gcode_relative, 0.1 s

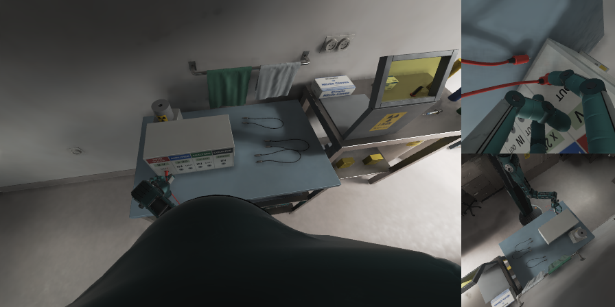R 475 221 66, 76 -5 -65, 65 -4 76, 35, tips 0 30 106, 21 12 153, -21 12 152. Base. Camera 97 -15 842, 50 -11 -86, -22 -98 0

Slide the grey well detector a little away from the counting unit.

G91 G1 X-3.4 Y0.6 Z16.9 A-1.4 B-1.7 C2.0 S34.8
